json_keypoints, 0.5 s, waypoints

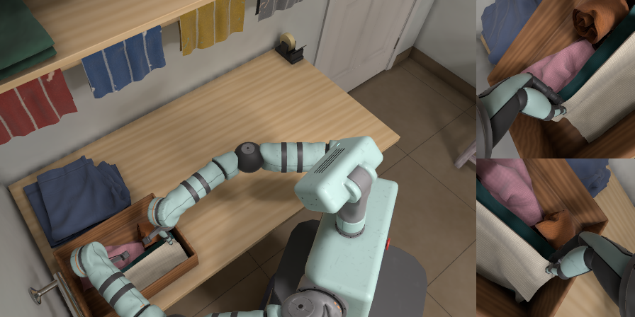R 542 114 871, -39 22 -90, 77 -45 -45, 0, tips 11 32 105, 18 39 104, 4 44 107. L 635 284 869, -40 23 -89, -77 44 46, 0, tips 12 -32 105, 18 -41 105, 3 -41 106. Base. Camera 167 483 2052, 21 -52 -83, -92 -39 2
{"right": {"points": [588.2, 87.1, 978.9, 534.1, 118.3, 875.9, 549.6, 109.3, 867.0], "thumb": [10.6, 31.6, 104.6], "index": [17.6, 39.0, 104.4], "middle": [3.6, 43.8, 106.6]}, "left": {"points": [683.3, 256.9, 975.5, 627.7, 288.4, 873.4, 643.1, 279.5, 864.3], "thumb": [12.2, -31.6, 104.6], "index": [18.3, -41.4, 105.3], "middle": [2.9, -40.7, 105.8]}, "base": [0.0, 0.0, 0.000]}

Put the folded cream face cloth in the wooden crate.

{"right": {"points": [604.5, 77.5, 963.5, 546.8, 111.2, 863.3, 561.9, 102.3, 853.6], "thumb": [17.4, 67.1, 84.4], "index": [14.6, 18.1, 92.2], "middle": [4.3, 28.9, 97.7]}, "left": {"points": [702.8, 247.1, 950.7, 641.9, 281.6, 852.7, 656.9, 273.0, 842.4], "thumb": [17.2, -66.7, 84.3], "index": [14.5, -17.3, 91.9], "middle": [4.9, -27.9, 97.5]}, "base": [0.0, 0.2, 0.000]}
